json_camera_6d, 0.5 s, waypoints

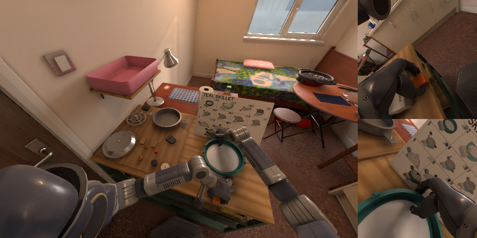R 252 141 754, 0 72 69, 1 -69 72, 34, tips 15 23 124, 24 71 125, 6 72 125, -10 41 66, -21 39 60. L 175 367 556, 0 73 68, -95 -21 21, 30, tips 19 -22 124, 25 -67 126, 7 -66 126, -10 -43 56, -22 -42 51. Base. Camera 675, 0 -72 -69
{"right": {"position": [0.252, 0.141, 0.754], "rotation": [-1.000, -0.008, 0.008, 0.011, -0.692, 0.722], "gripper": 0.034, "thumb": [0.015, 0.023, 0.124], "index": [0.024, 0.071, 0.125], "middle": [0.006, 0.072, 0.125], "ring": [-0.010, 0.041, 0.066], "little": [-0.021, 0.039, 0.060]}, "left": {"position": [0.175, 0.367, 0.556], "rotation": [-0.297, 0.652, -0.697, -0.955, -0.206, 0.214], "gripper": 0.030, "thumb": [0.019, -0.022, 0.124], "index": [0.025, -0.067, 0.126], "middle": [0.007, -0.066, 0.126], "ring": [-0.010, -0.043, 0.056], "little": [-0.022, -0.042, 0.051]}, "base": [0.000, 0.000, 0.000]}

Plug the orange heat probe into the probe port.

{"right": {"position": [0.252, 0.140, 0.754], "rotation": [-1.000, -0.008, 0.008, 0.011, -0.692, 0.722], "gripper": 0.034, "thumb": [0.015, 0.022, 0.124], "index": [0.024, 0.071, 0.125], "middle": [0.006, 0.072, 0.125], "ring": [-0.010, 0.041, 0.066], "little": [-0.021, 0.039, 0.060]}, "left": {"position": [0.175, 0.363, 0.559], "rotation": [-0.293, 0.659, -0.692, -0.956, -0.203, 0.210], "gripper": 0.016, "thumb": [0.016, -0.048, 0.116], "index": [0.022, -0.054, 0.121], "middle": [0.006, -0.054, 0.121], "ring": [-0.010, -0.043, 0.056], "little": [-0.022, -0.042, 0.051]}, "base": [0.000, 0.000, 0.000]}
